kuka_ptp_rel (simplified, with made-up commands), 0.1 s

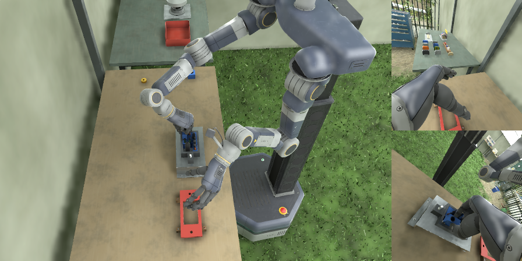R joints -13 69 -62 32 86 -107 -127, 458 58 114, 1 4 -100, -99 17 0, 6, tips 16 31 124, 17 60 125, 6 45 62, -10 43 56, -22 42 50. L joints 23 7 -3 119 -13 -68 74, 500 382 222, 74 -12 -66, -19 -98 -3, 96, tips 15 12 123, 21 -106 124, 4 -106 125, -13 -107 122, -28 -104 102. Torso joints 684. Base. Camera 572 900 1154, -12 -62 -77, -98 20 -1

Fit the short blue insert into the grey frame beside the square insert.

R: PTP_REL {A1 -0.26, A2 -0.13, A3 -0.01, A4 -0.56, A5 -0.15, A6 0.27, A7 -0.40}
R: GRIP(0.0)
